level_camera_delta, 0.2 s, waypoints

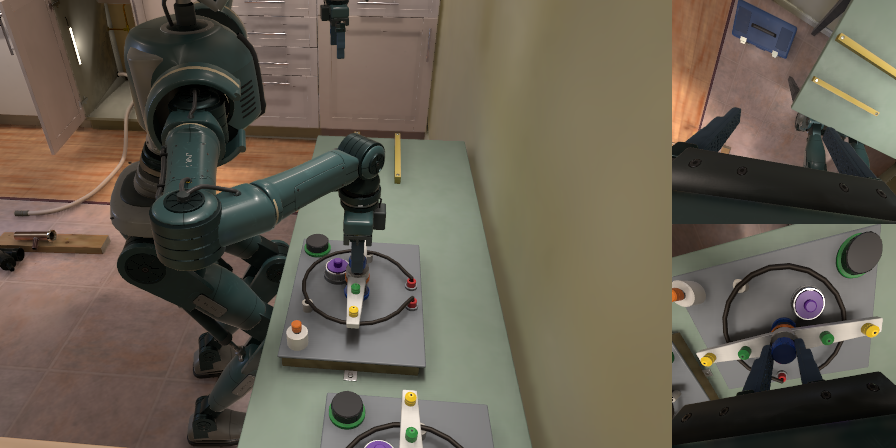R 38 618 738, 0 100 0, 7 0 100, 29. L 3 490 1519, 0 100 0, 15 0 -99, 110. Base. Camera 741, 0 59 81, 100 0 0

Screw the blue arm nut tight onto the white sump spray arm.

R500503500500555500494 L500500500
